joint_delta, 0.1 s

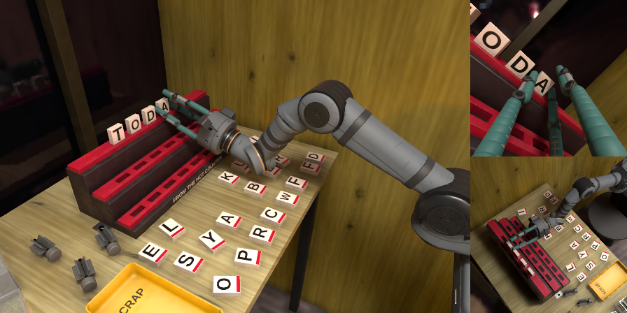R joints -12 18 58 91 21 -90 120, 909 -13 177, 96 0 28, -28 -1 96, 43. Torso joints 576. Base. Camera 323 637 571, 41 -72 -55, -87 -50 0

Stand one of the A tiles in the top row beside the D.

R500500499502499504500507 B500500500
